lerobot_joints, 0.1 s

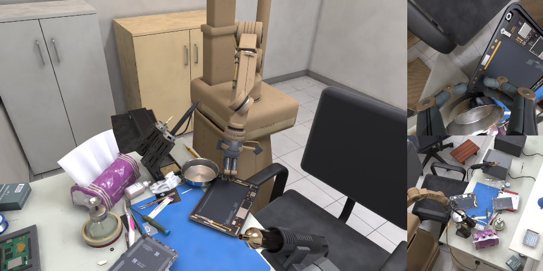R joints 41 46 96 -23 24 -4, 357 -287 755, 17 -29 -94, 86 -42 29, 24, tips 0 -20 108, 10 19 109, -10 19 109. Torso joints 335. Camera 892 -659 1337, -73 40 -55, 49 87 0
{"j1.pos": 40.6, "j2.pos": 45.5, "j3.pos": 95.6, "j4.pos": -23.4, "j5.pos": 24.4, "j6.pos": -4.1, "grip.pos": 23, "thumb_x.pos": 0.0, "thumb_y.pos": -19.7, "thumb_z.pos": 108.5, "index_x.pos": 9.7, "index_y.pos": 18.7, "index_z.pos": 109.1, "middle_x.pos": -9.7, "middle_y.pos": 18.6, "middle_z.pos": 109.0, "t1.pos": 334.9}

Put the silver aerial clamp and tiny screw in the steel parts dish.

{"j1.pos": 40.6, "j2.pos": 48.1, "j3.pos": 89.9, "j4.pos": -22.2, "j5.pos": 27.8, "j6.pos": -7.1, "grip.pos": 22, "thumb_x.pos": 0.0, "thumb_y.pos": -19.4, "thumb_z.pos": 108.4, "index_x.pos": 9.7, "index_y.pos": 18.3, "index_z.pos": 109.0, "middle_x.pos": -9.7, "middle_y.pos": 18.8, "middle_z.pos": 108.9, "t1.pos": 334.9}
